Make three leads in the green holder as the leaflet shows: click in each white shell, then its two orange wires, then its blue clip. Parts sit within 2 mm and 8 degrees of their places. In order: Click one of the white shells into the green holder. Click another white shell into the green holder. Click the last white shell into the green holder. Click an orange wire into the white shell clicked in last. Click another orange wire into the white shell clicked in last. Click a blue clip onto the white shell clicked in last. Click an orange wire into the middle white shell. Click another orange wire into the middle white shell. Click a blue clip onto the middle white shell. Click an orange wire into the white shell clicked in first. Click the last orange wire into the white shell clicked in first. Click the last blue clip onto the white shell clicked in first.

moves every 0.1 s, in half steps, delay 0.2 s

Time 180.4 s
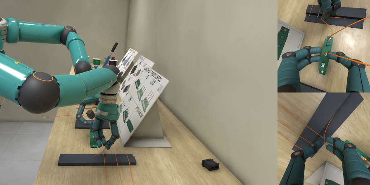C513 R477598470498600499420499561010t500486646i512513647m488513646e445540403 L465592503532582452408515464012t500515629i512486631m488486630e416513589

L501494496539510521500
L501496496536510522500
L501496496533508519500
L501498496524506515500
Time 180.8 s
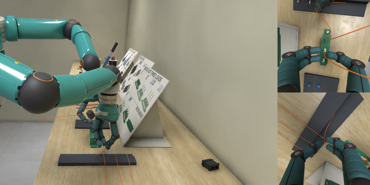C513 R477598470498600499420499561010t500486646i512513647m488513646e445540403 L465591503512597481403507476012t500515629i512486631m488486630e424506574

L501500498515504510500
L500500500
hold
hold
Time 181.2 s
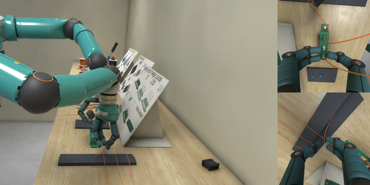C513 R477598470498600499420499561010t500486646i512513647m488513646e445540403 L465591502500600498402500481012t500515629i512486631m488486630e429506562

hold
hold
hold
hold
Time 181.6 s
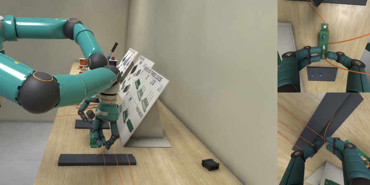C513 R477598470498600499420499561010t500486646i512513647m488513646e445540403 L465591502500600499402499482012t500515629i512486631m488486630e429505562

R501512498498500499500 Lt500495500i500506499m500505500
R501524498500500497500
R500528500 Lm500505500
R500524500501500498500 Lt500496500i500505500m500505500
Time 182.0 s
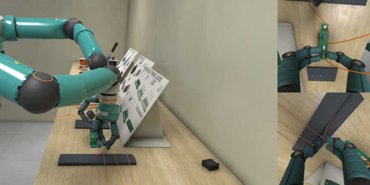C513 R478599470499600499420500561010t500486646i512513647m488513646e445540403 L465591502500600499402500481011t500515629i512487631m488486630e429505562

R500520500 L502498501t500497500i500505500m500505500
R500514500 Lt500496500m500505500
R500508500 L504500501t500496500i500505500m500505500
L507500501501502498500t500496500i500505500m500505500
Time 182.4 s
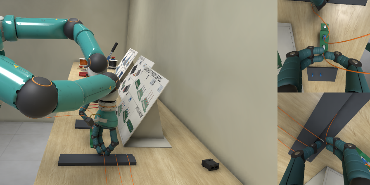C513 R477604470500600499420500561010t500486646i512513647m488513646e444543403 L465591503500600499402500481000t500509630i512494630m488493631e429506562

L507500501t500496500m500505500
L507500501t500495500e502494494
L507504501t500498498i500502499m500502499
L506506499t500493495i500506496m500506496
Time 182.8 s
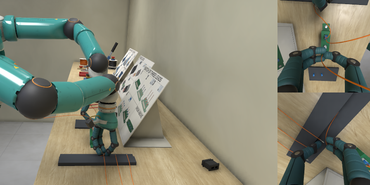C513 R477605470500600500420500561010t500486646i512513647m488513646e444544403 L466591503500600500402500482000t500506631i512498631m488497631e429506562

L503510500t500489491i500510493m500510493
L500516500t500485489i500513492m500512492
L500518500
L499520502
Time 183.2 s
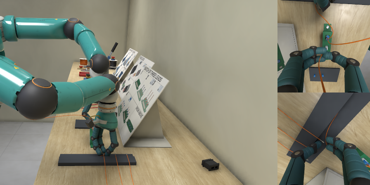C513 R477605470500600500420500561010t500486646i512513647m488513646e444544403 L467592503500600500402500482000t500505630i512499630m488499631e429506561

L497524503t500488493i500510494
L497530503t500489494
L496534505
L496538505502502501500
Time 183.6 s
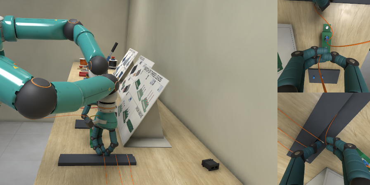C513 R477605470500600500420500561010t500486646i512513647m488513646e444544403 L466593502501600499402501482000t500502625i512502629m488501629e429507561

L498536506t500491497
L495536506i500508496
hold
hold
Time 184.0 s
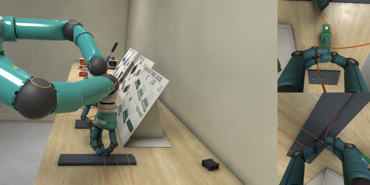C513 R477605470500600500420500561010t500486646i512513647m488513646e444544403 L466594502502600499401501483000t500501624i512502628m488501628e429507561

hold
R503498500
hold
hold
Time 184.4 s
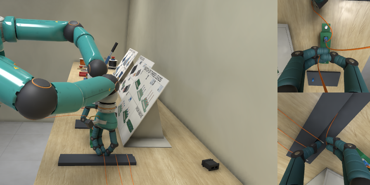C513 R477605470500600500420500561010t500486646i512513647m488513646e444544403 L466596502501600499401501483000t500500624i512502628m488502628e429509561

R504500501
hold
R504500501
hold
hold
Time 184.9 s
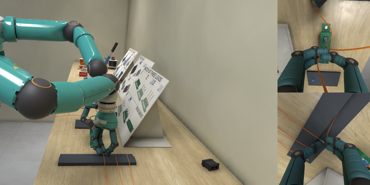C513 R477605470500600500420500561010t500486646i512513647m488513646e444544403 L466596502501600499401501483000t500500624i512502628m488501628e429508561

hold
Rt500504500i500496500m500497500 L500516503t500492496
Rt500506500i500495500m500496500 L500510503t500497500i500502498m500503498
Ri500495500 L499496502498502499500t500509503i500490501m500491501
Rt500506500i500494500m500496500 L500482500494508495500t500518506i500486501m500482502
Rt500506500i500494500m500496500 L503466500484518487500t500519506i500481502m500482502
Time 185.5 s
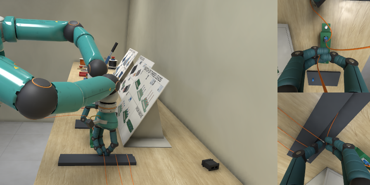C513 R478605470500600500420500561005t500489646i512511647m488512646e444544403 L466596502501600500401501483000t500501624i512502628m488501628e429509561

R500498500t500506500i500494500m500495500 L503456503477526481500t500520507i500484503e477472561
R499496502t500501499i500499499m500495500 L499454504472532475500t500509501e469474573
R499490502500502500500m500495500 L496454505471536472500t500502499
R496478502502504501500m500495500 L485458503471536469500t500498499
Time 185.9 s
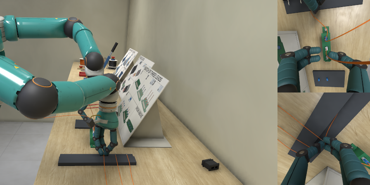C513 R478604470500600500420500561000t500494646i512506648m488507647e444543403 L466590502509599489401509494016t500519630i512486630m488485630e426504569

R495462506503510503500t500503499i500497499m500499499 L477456500471536466500t500497499
R486450517509524508500t500507498i500495498m500498498 L466460498475534464500
R477444528516540515500t500510496i500492497m500496497 L458462497476532463500
R469438534519552521500t500510495i500492497m500494497 L454460496476530460500
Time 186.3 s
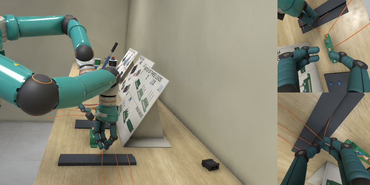C513 R477598471499600502424498565000t500494646i512506647m488504647e445541403 L463578502528588461409537518020t500520630i512482631m488482631e417502586

R466438539520560524500 L456460498477530458500
R464440541519562528500t500508496 L454462496478528457500
R466446542518560532500m500495498 L457464496480524455500
R466452542516560534500 L466470491479522452500
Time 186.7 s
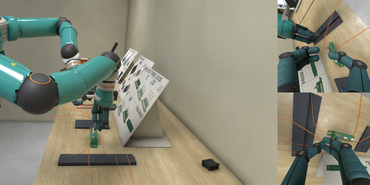C513 R470584480488598518458479588000t500496645i512506647m488504646e445541403 L453569501542568440431567528020t500519629i512482631m488482631e406505600

R467456540514558537500 L479478485482520449500
R470462537513554538500 L495494478483516451500
R471466536511550537500 L511506473484514453500
R479474526507536529500 L516510477489510466500
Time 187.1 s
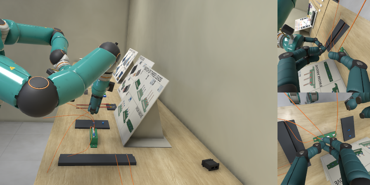C513 R462573489476590536506465593000t500496645i512506647m488504646e445543404 L447562498551543425464590527020t500519629i512482631m488482631e394519610

R487484516503522518500 L511508486494504479500
R494494508502510510500 L503504493496502489500
L501504498
hold
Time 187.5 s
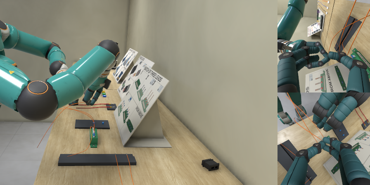C513 R458568494470583546535465587000t500496645i512506647m488504646e444545404 L449563494554526420487597522020t500519629i512482631m488482631e390537609

hold
hold
hold
hold
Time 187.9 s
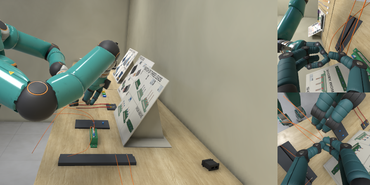C513 R458568494469583546535465587000t500496645i512506647m488504646e444545405 L450563494554525419488597522020t500519629i512482631m488482631e390538609

R498502499
hold
hold
hold
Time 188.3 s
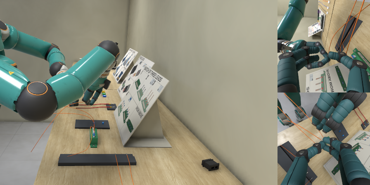C513 R458568494469583546535465587000t500496645i512506647m488504646e444546404 L450563494554525419488597521020t500519629i512482631m488482631e390538609

hold
hold
hold
hold
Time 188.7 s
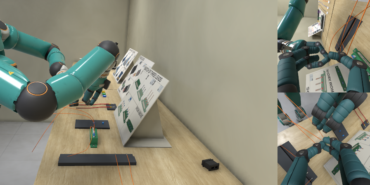C513 R458568494469583546535465587000t500496645i512506647m488504646e444546404 L450563494554525419488597521020t500519629i512482631m488482631e390538609

hold
hold
hold
hold
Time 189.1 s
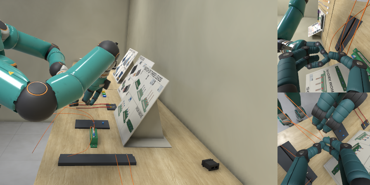C513 R458568494469583546535465587000t500496645i512506647m488504646e444546404 L450563494554525419488597521020t500519629i512482631m488482631e390538609

hold
hold
hold
hold
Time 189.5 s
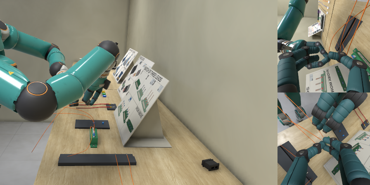C513 R458568494469583546535465587000t500496645i512506647m488504646e444546404 L450563494554525419488597521020t500519629i512482631m488482631e390538609

L501506498501498496500t500497500i500503500m500504500
L503512497505498491500t500499500i500501500m500501500
L504518495507498488500t500497499i500503499m500503499
L505518494507498488500t500501500i500501500m500501500
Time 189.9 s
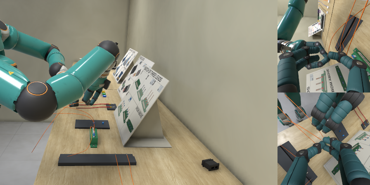C513 R458568494469583546535465587000t500496645i512506647m488504646e444546404 L450564494554524420489597522019t500519629i512483631m488483631e390540609

L506514489503500493500t500499499i500502499m500502499
L509508489501500496500t500498500i500502500m500502500
L509504489t500499500i500501500m500501500
L506502492t500497499i500502499m500502499
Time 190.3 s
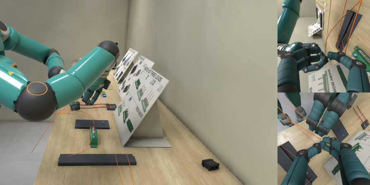C513 R458568494469583546535465587000t500496645i512506647m488504646e444546404 L451567492557523421496597526015t500517629i512485630m488485630e390544607

Lt500500501i500500501m500501500
Lt500498500i500501500m500502500
Lt500500501i500500501m500500501
hold
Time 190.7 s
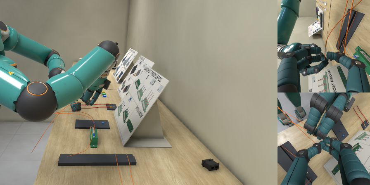C513 R458568494469583546535465587000t500496645i512506647m488504646e444546404 L452568491557523421497597526011t500515629i512486630m488487630e391546605

hold
Lt500495500i500505500m500505500
hold
Li500505500m500505500
Lt500496500i500505500m500505500
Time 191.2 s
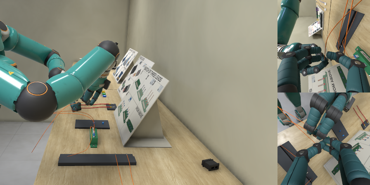C513 R458568494469583546535465587000t500496645i512506647m488504646e444546404 L452568491557523421497597526010t500514629i512487631m488488631e391546605

Lt500497500i500505500m500505500
Lt500497500
Lt500501500i500501500m500501500
Lt500498499i500502499m500502499
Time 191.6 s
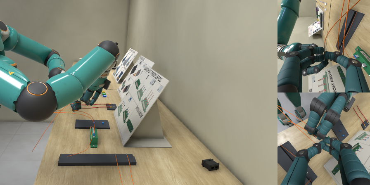C513 R458568494469583546535465587000t500496645i512506647m488504646e444546404 L452568491557523421497597526000t500509629i512493631m488493631e391546605

Lt500497498i500503498m500503498
hold
hold
hold
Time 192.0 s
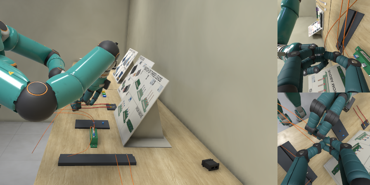C513 R458568494469583546535465587000t500496645i512506647m488504646e444546404 L452568491557523421497597526000t500508629i512495631m488496631e391546605

hold
L499500502
hold
hold
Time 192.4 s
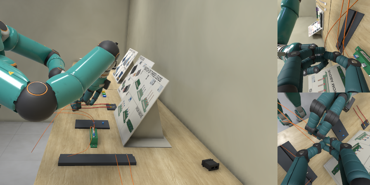C513 R458568494469583546535465587000t500496645i512506647m488504646e444546404 L452568491557523421497597526000t500508629i512495630m488496631e391546605

hold
Rt500506497i500494497m500496498
Rt500502499i500498499m500499499
Rt500499500i500501500m500501500
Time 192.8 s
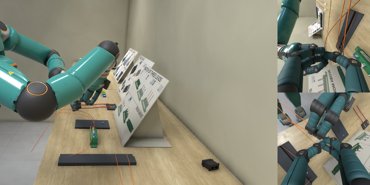C513 R458568494469583546535465587000t500496645i512506647m488504646e444546404 L452568491557523421497597526000t500508629i512495630m488496631e391546605

Rt500498500i500502500m500502500
Rt500497500i500503500m500503500
Rt500496500i500504500m500505500
Rt500491500i500507499m500507500
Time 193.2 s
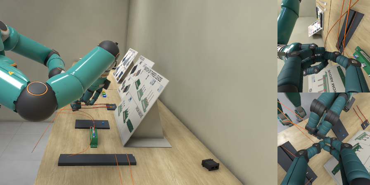C513 R458568494469583546535465587000t500495645i512507647m488505646e444546404 L452568491557523421497597526000t500508629i512495630m488496631e391546605

Ri500507499
Ri500503500m500504501
hold
hold
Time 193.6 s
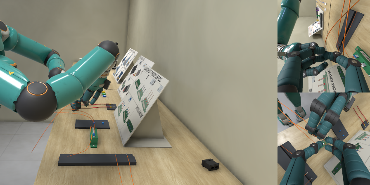C513 R458568494469583546535465587007t500487645i512513646m488511646e444546404 L452568491557523421497597526000t500508629i512495630m488496631e391546605

R503496500m500501500
R507492498
R513486493500498497500
R518482484499494492500
